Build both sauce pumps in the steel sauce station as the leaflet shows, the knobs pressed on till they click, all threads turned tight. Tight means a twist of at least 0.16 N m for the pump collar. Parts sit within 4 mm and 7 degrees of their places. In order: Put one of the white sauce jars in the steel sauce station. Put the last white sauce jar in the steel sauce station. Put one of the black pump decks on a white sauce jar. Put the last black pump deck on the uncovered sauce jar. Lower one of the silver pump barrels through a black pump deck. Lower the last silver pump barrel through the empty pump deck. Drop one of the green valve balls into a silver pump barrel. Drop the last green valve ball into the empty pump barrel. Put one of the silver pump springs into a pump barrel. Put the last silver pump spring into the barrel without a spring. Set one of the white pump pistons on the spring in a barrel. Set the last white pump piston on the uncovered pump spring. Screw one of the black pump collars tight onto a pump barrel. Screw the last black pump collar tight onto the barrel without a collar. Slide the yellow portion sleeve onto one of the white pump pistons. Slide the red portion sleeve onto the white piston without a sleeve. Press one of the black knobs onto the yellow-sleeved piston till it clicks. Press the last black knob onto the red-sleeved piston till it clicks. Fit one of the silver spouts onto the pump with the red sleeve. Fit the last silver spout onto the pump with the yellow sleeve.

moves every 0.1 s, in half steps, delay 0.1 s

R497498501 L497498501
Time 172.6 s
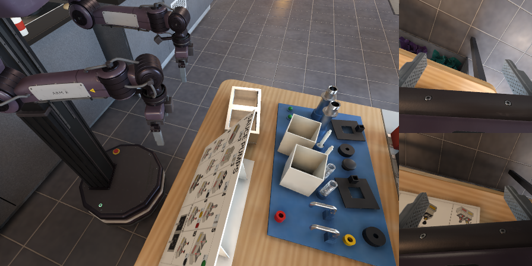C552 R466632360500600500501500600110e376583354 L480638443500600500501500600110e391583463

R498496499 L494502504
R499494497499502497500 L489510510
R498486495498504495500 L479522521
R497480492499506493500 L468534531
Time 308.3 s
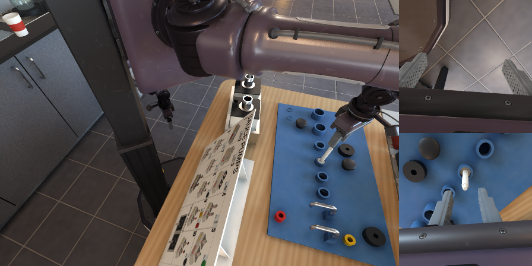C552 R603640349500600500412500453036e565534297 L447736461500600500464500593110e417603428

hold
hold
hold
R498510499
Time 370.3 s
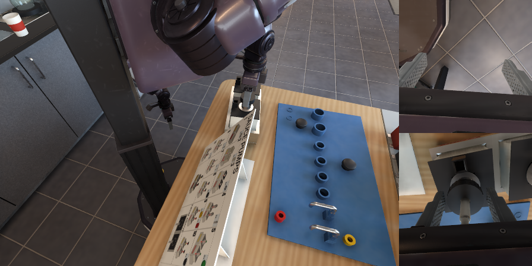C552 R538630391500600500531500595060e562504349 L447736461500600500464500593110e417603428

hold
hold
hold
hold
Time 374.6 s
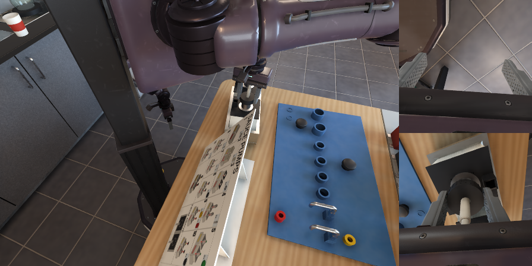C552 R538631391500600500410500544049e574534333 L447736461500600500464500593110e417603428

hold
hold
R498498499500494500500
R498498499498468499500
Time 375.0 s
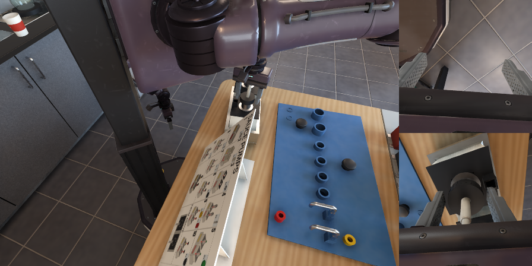C552 R538631391500600500410500543060e574534333 L447736461500600500464500593110e417603428

R498500499500438500500e497484512
R498500499500410500500
R498498499500392500500
R499498497500384500500e497478507
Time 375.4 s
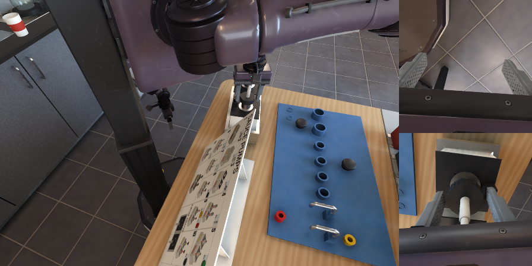C552 R538631391500600499402500481060e573531335 L447736461500600500464500593110e417603428

R499500497500384500500
R498500499500384500500
R498498499500384500500e496474509
R499498497500384500500
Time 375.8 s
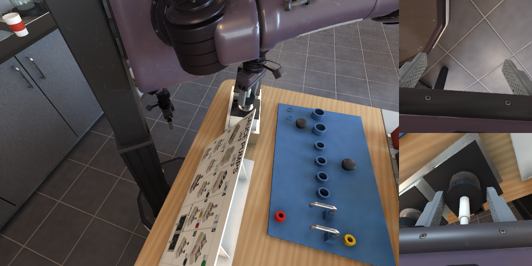C552 R538631391500600499453499412060e572526338 L447736461500600500464500593110e417603428

R499498497500382500500
R498500499502382501500e491474509
R499500497502384501500
R499498497500384500500
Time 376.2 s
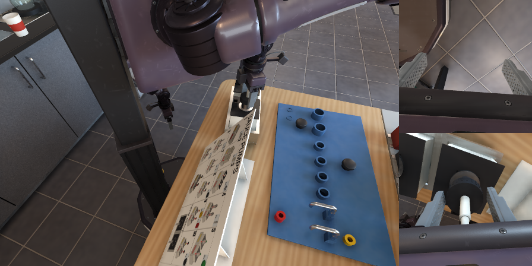C552 R538631391500600500528500404060e571521339 L447736461500600500464500593110e417603428

R498498499500384500500e491474515
R498500499500384500500
R498498499500384500500
R499498497500384500500e487472514
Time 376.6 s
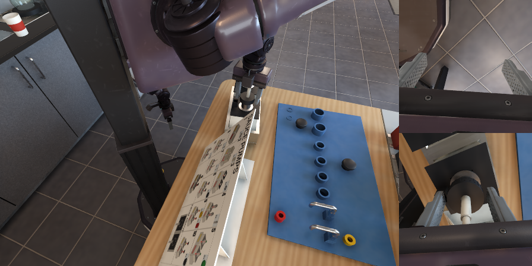C552 R538631391500600499596500472060e569515343 L447736461500600500464500593110e417603428

R499498497502384501500
R499500497500384500500
R499500497500384500500e484474519
R498498499500384500500
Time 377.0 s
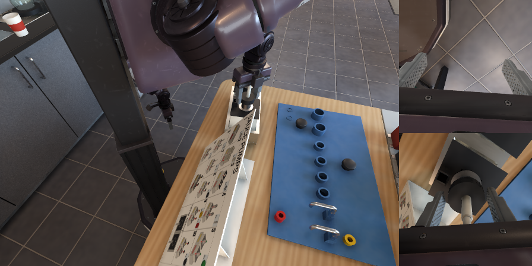C552 R538631391500600500583500556060e565509346 L447736461500600500464500593110e417603428

R498498499500388500500
R499500497500404500500
R499500497500428500500
R499498497500462500500
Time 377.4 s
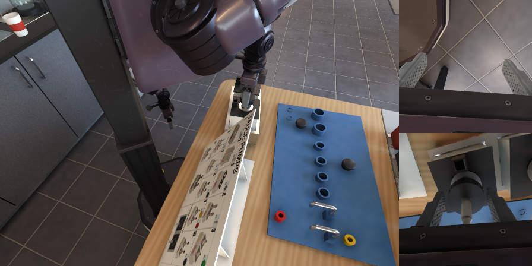C552 R538631391500600500525500597060e562505349 L447736461500600500464500593110e417603428

R499498497
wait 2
R499500497500500500500
R499500497500500500482
hold
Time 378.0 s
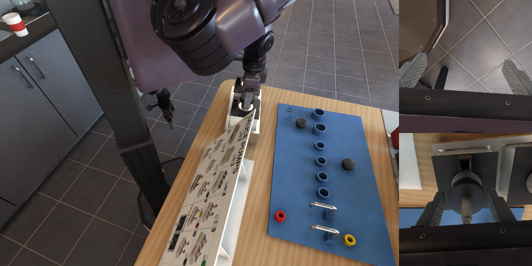C552 R538631391500600500520500598060e562504349 L447736461500600500464500593110e417603428

hold
hold
hold
hold
hold
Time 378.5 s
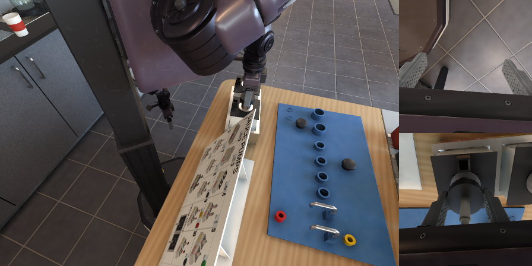C552 R538631391500600500521500598049e562504349 L447736461500600500464500593110e417603428

R498498499500518500492e501500498
R498498499500546500500
R499498497502576501500
R499498497502602501500e516520481
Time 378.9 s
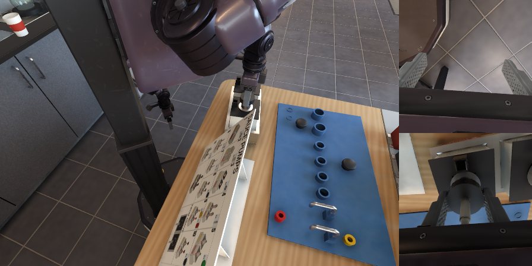C552 R538631391500600499543500590049e564506348 L447736461500600500464500593110e417603428

R499500497500614500500
R499500497500616500500
R499498497500616500500
R499498497500616500500e510524487
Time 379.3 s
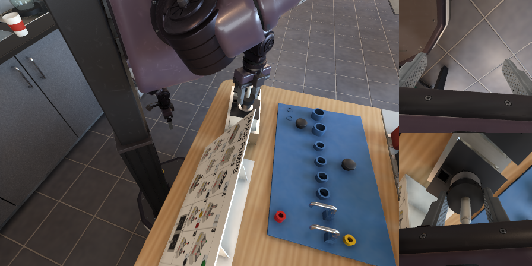C552 R538631391500600500596500527049e568512344 L447736461500600500464500593110e417603428

R499500497500616500500
R499500497498616499500
R498498499498616499500e510522489
R498498499500616500500
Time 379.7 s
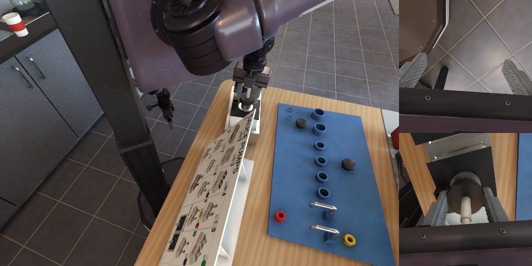C552 R538631391500600500582500443049e570518341 L447736461500600500464500593110e417603428

R499498497501616498500
R499498497500618500500e507522490
R499498497500616500500
R498498499500616500500
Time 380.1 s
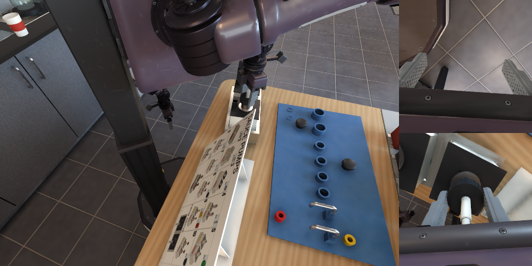C552 R538631391500600500507500400049e572523338 L447736461500600500464500593110e417603428

R498498499500616500500
R499500497498616499500e505520494
R499498497498616499500
R499498497500616500500
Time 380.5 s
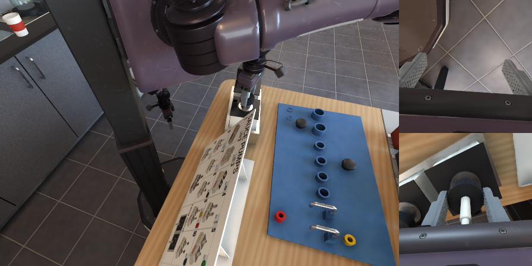C552 R538631391500600500428500431049e573529336 L447736461500600500464500593110e417603428

R498498499500616500500e504520491
R499498497500616500500
R498498499500606500500e502514496
R499498497500586500500
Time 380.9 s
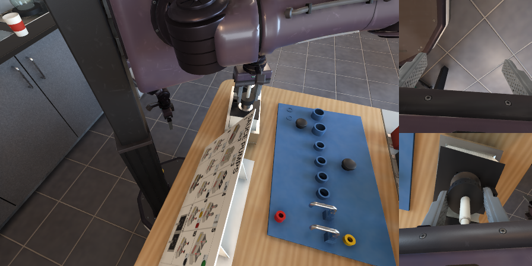C552 R538632391500600500401500511049e574533334 L447736461500600500464500593110e417603428

R498498499500554500500
R499498497500524500500
hold
hold
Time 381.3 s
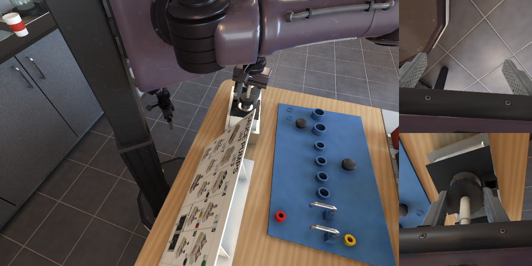C552 R538632391499600500410500544049e574535334 L447736461500600500464500593110e417603428

R498498499
hold
R498498499500500500511
hold
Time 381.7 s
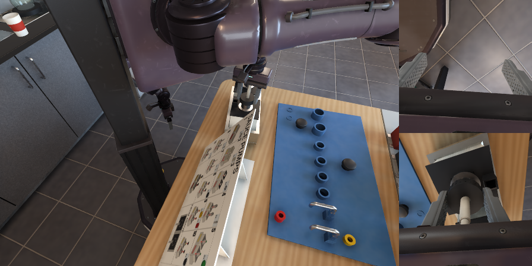C552 R538632391500600500410500544049e574535334 L447736461500600500464500593110e417603428

hold
hold
R499500497501492498500
R499500497501468498500
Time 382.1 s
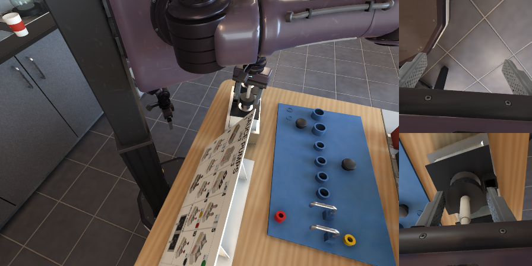C552 R538631391500600500410500543060e574534334 L447736461500600500464500593110e417603428

R498498499500438500500
R498498499500412500500e497480507
R498500499500394500500
R496498498500386500500
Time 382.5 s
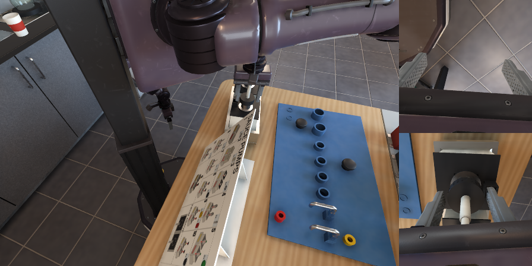C552 R538631391500600500400500502060e574532335 L447736461500600500464500593110e417603428

R497498496500386500500e496476509
R499500497500386500500
R498500499500384500500
R498500499500386500500e495476511
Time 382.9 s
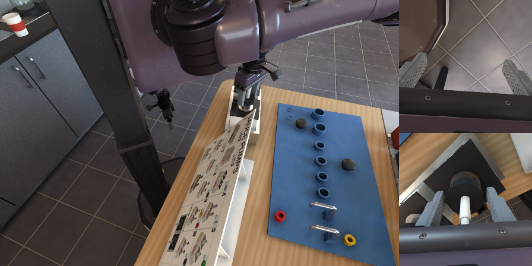C552 R538632391500600500442500418060e573527337 L447736461500600500464500593110e417603428

R499498497500386500500
R498498499500386500500
R499498497500386500500e492474512
R499500497500384500500
